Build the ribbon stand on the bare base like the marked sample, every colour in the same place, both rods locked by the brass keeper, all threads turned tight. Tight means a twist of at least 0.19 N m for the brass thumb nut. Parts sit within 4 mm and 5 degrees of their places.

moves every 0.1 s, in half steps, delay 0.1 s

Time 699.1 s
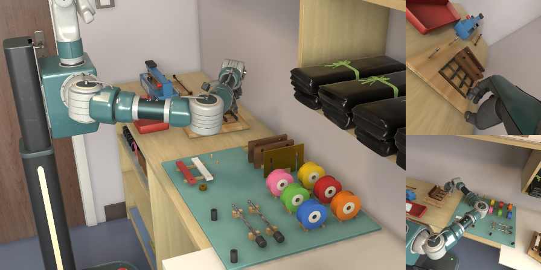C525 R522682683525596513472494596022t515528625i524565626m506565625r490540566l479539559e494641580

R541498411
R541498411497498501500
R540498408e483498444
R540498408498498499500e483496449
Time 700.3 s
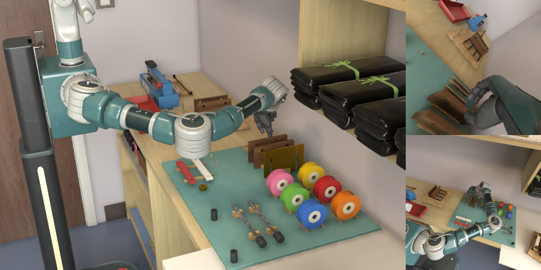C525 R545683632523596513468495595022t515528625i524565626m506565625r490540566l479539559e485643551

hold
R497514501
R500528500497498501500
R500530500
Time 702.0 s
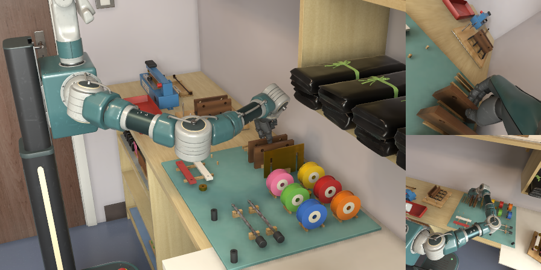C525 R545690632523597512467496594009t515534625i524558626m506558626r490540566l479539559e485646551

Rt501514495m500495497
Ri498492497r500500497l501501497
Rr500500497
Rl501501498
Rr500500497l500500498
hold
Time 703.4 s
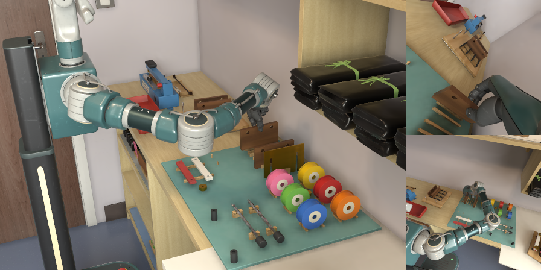C525 R538683647522596515469492595007t514536625i524558626m506559625r490542557l478541552e487644554

R454492586508502502500e513506536
R453492588508502502500e513508540
R455492589508504502500e514502543
R455492589508504502500
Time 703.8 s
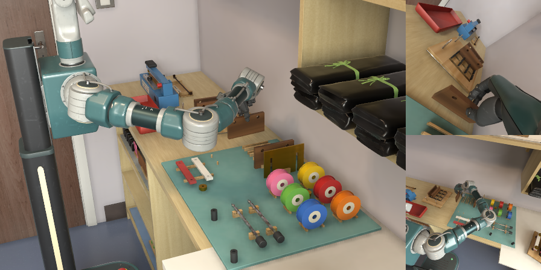C525 R530682664521596519470487595007t514536625i524558626m506559625r490542556l478542551e489644562

R454492586508502502500
R454492586508502502500
R454494586508502502500e510498555
R453492588508502502500
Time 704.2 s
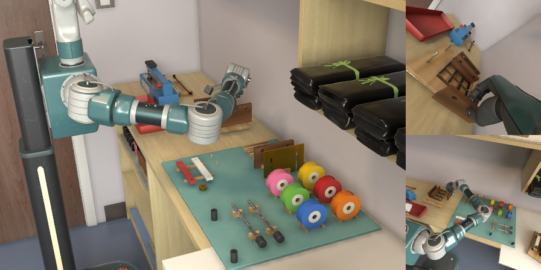C525 R521681683519595524473481594007t514536625i524558626m506559625r490542556l478542551e492645573

R456492587508502502500
R458492582506502501500
R463496573506502501500
R472504551
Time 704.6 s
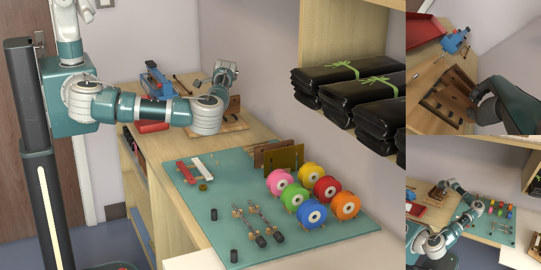C525 R510679704518594529474476594007t514536625i524558626m506559625r490542556l478542551e494644587

R485514526502502501500
R494510508
R496504503503500499500
hold
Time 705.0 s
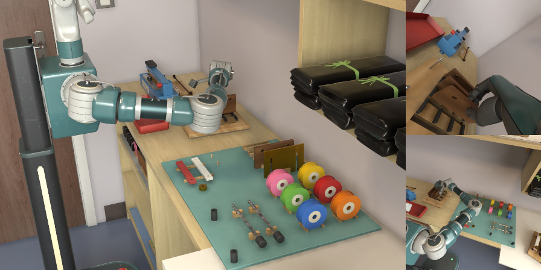C525 R508681709518593531476474593007t514536625i524558626m506559625r490542556l478542551e493646592

hold
hold
R497500501499502502500
R498502499500502504500
R501504498502502505500
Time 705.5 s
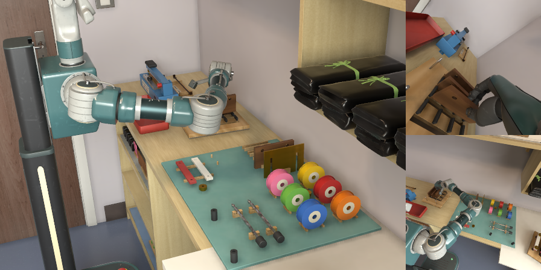C525 R508681709518593531476473593007t514536625i524558626m506559625r490542556l478542551e493646592

R501504498502504505500t503513496r500501500
R500506500
R497508501
R498506499e500498500
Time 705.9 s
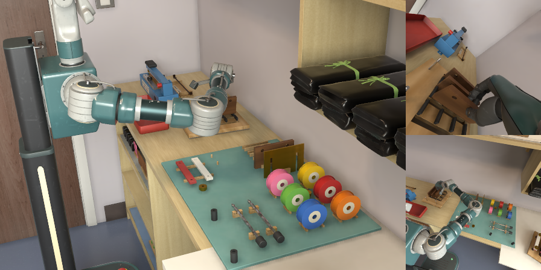C525 R508683709515594532479472594007t515536625i524558626m507559625r490543556l478542551e493648591

R497502496
R497500496
R497504496498500499500
R496502503493500496500
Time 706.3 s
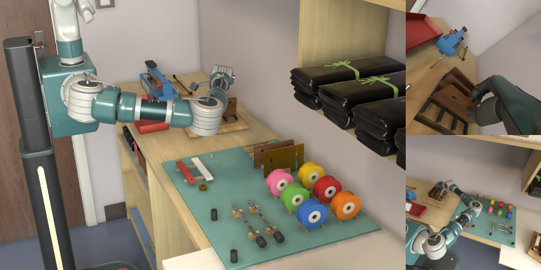C525 R508684708515594532479472594007t515536625i524558626m507559625r490543556l478542551e493647591

R495500511487500495500
R493498514483500494500
R492502512484500492500
R494502508486502493500
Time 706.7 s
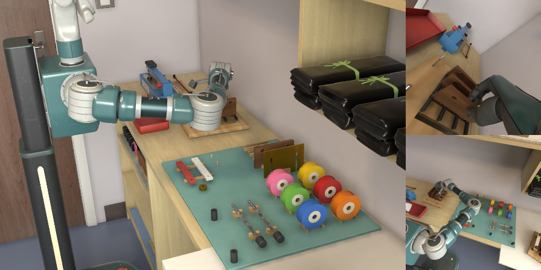C525 R508684709518595524478480595007t515536625i524558626m507559625r490543556l478542551e493644595

R495502506489502495500
R494500508490500493500
R493504505492500494500
R494506504496500494500
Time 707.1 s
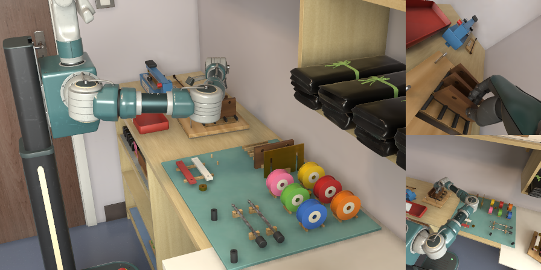C525 R507685711523596515478490597007t515536625i524558626m507559625r490543556l478542551e493640599

R495506502502500496500
R495504497504500500500
R495502497504500502500
R494500499
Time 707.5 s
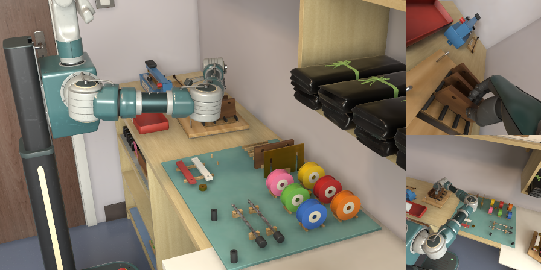C525 R506686711525596515477490597007t515536625i524558626m507559625r490543556l478542551e493641599

R493500501
R493500501497500501500
R495502502
R499502502498500504500
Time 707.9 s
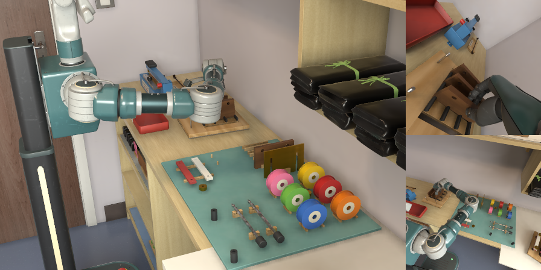C525 R506686711524596516477490597007t515536625i524558626m507559625r490543556l478542551e493641599

R502504501499500506500
R501504503499500506500
R501502503500500504500
R502500501503500504500
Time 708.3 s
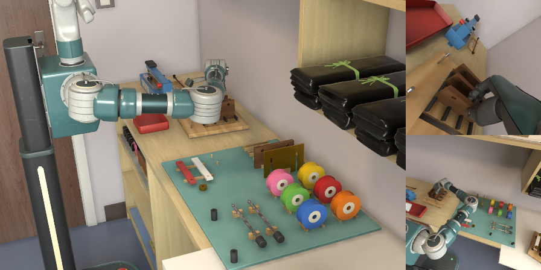C525 R506688711521597515478490597007t515536625i524558626m507559625r490543556l478542551e493642600

R499502502500500500500
R497504505495500497500
R495506509
R496508507
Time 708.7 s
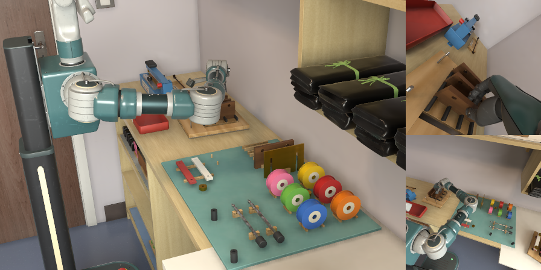C525 R506688711520597514478491597007t515536625i524558626m507559625r490543556l478542551e493642601

R497508501498500499500
R497508501
hold
R497502501
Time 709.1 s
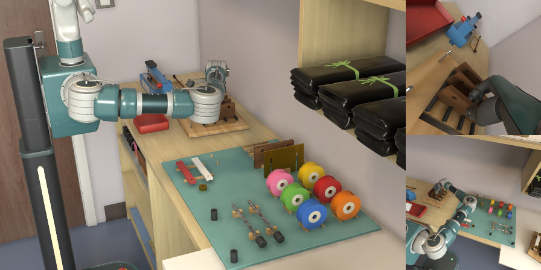C525 R506690712520597513478492597007t515536625i524558626m507559625r490543556l478542551e493643602

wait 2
R497502501t502508498i499495498m499497499
Rt500502500i500499500m500499500
Rt500499500i500501500m500501500
Rt500499500i500502500m500502500
Rt500498500i500502500m500502500
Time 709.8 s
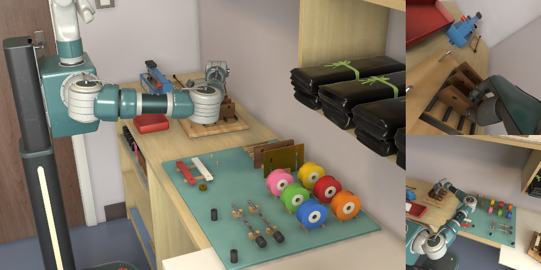C525 R506690712520597513478492597010t514534625i524559626m506560625r490543556l478542551e493643602

Rt500498500i500503500m500503500
Rt501495500i500506500m500505500r500499502l500499501
Ri500504499m500503500r500500504l501497503
Rm500501500r500499504l500499504
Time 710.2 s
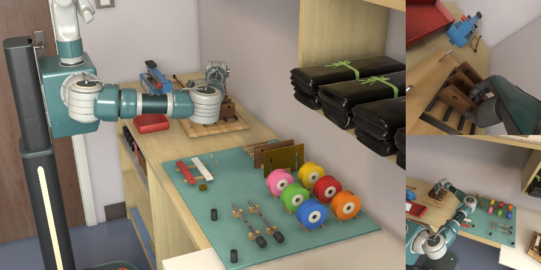C525 R506691712520597512478492597018t515531625i524564626m506564625r490542557l478541551e493643602

Rt500499499l500499503
R497494501r500497504l500501504
R497476501i499500500r500498504l501499504e502484501
R502462492t500499500i499501500m500501500r500499505l501499504e504474496
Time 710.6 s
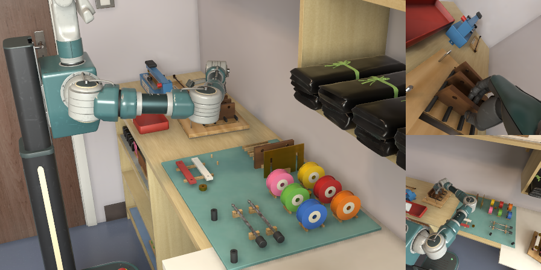C525 R506690712520597513478492597020t515529624i524565625m506564625r490540562l478540556e493643602

R512462468r500500502
R524472443498498499500r500500502
R534486423
R540496413498496499500
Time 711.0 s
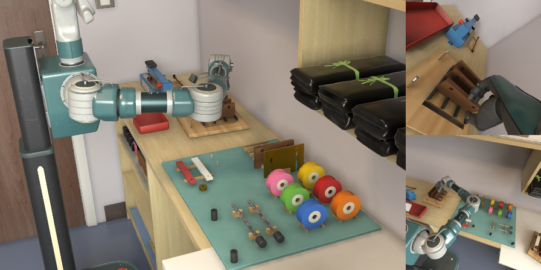C525 R510682703521597512477493597022t515528624i523565625m506565625r490540566l479539559e494639596

R541500406e498504420
R540498408499496497500
R542498409
R541498411498496499500
